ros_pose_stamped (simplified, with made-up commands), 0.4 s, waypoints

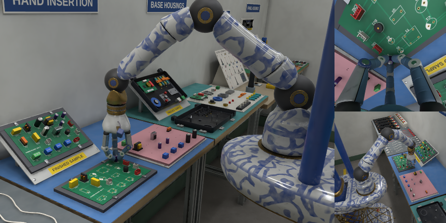R 502 280 21, 0 0 -100, 91 42 0, 9, tips 0 -12 146, 10 6 146, -12 6 146. Base. Camera -248 958 510, 60 -74 -31, -77 -64 5
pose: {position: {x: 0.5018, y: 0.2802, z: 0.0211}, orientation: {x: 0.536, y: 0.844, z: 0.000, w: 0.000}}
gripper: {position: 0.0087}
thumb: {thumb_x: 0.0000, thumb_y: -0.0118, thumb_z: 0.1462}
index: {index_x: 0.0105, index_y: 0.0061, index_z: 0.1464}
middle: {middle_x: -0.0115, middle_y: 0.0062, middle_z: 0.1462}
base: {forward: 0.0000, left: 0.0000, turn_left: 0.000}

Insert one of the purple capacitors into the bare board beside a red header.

pose: {position: {x: 0.5018, y: 0.2802, z: 0.0201}, orientation: {x: 0.536, y: 0.844, z: 0.000, w: 0.000}}
gripper: {position: 0.0156}
thumb: {thumb_x: 0.0000, thumb_y: -0.0158, thumb_z: 0.1466}
index: {index_x: 0.0131, index_y: 0.0072, index_z: 0.1468}
middle: {middle_x: -0.0141, middle_y: 0.0077, middle_z: 0.1465}
base: {forward: 0.0000, left: 0.0001, turn_left: 0.000}
